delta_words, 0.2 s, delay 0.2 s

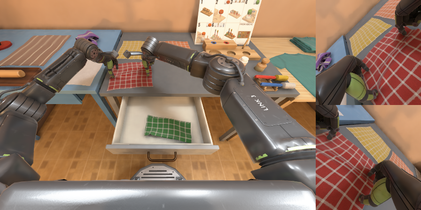R -66 440 568, 0 100 3, -22 -3 97, 37, tips 15 11 125, 15 82 126, 6 44 74, -10 40 66, -21 39 60. L -251 438 553, 1 100 3, -13 3 -99, 37, tips 15 -11 124, 15 -82 125, 6 -44 74, -10 -40 66, -22 -39 59. Base. Head 0 54. Camera 1304, 0 82 58, 100 0 0

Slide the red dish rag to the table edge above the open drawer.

R up 2 away 7 ccw 2 open 1t500500500i500500500m500500500r500500500l500500500 L right 3 near 5 ccw 2 open 1t500500500i500500500m500500500r500500500l500500500 B500500500 E501500
